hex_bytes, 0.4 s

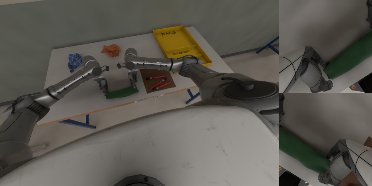R -44 624 353, 19 62 -76, -15 79 60, 24, tips 14 23 134, 16 79 136, 7 47 80, -11 43 71. L -246 624 301, 19 62 -76, 15 -79 -60, 24, tips 14 -22 134, 16 -79 136, 7 -47 80, -11 -43 72. Base. Camera 1462, 0 90 43, 100 0 0

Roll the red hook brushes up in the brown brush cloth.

77B7F77EF800800800C4580080080080080080080080080080080080077D8027E9800800800C50800800800800800800800800800800800800800800800
